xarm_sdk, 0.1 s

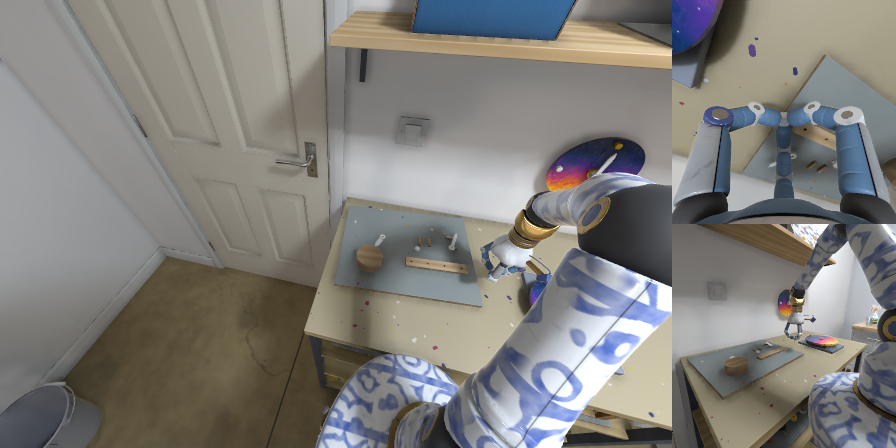R 490 -158 66, 0 0 -100, -9 100 0, 9, tips 0 -12 132, 11 6 132, -12 7 132. Base. Camera 17 171 685, 65 17 -74, 25 -97 0
arm.set_servo_cartesian([490.4, -158.3, 66.4, 179.9, 0.2, -174.7])
arm.set_gripper_position(56)
arm.move_thumb(0.0, -12.1, 131.9)
arm.move_index(10.7, 6.3, 131.9)
arm.move_middle(-11.7, 6.6, 131.7)
base.move(0.0, 0.0, 0.0)

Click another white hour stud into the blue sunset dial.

arm.set_servo_cartesian([470.4, -204.9, 76.2, 180.0, 0.0, -174.7])
arm.set_gripper_position(0)
arm.move_thumb(0.0, 5.0, 118.2)
arm.move_index(-11.8, -6.7, 109.2)
arm.move_middle(11.1, -6.4, 109.9)
base.move(0.0, 0.1, 0.0)
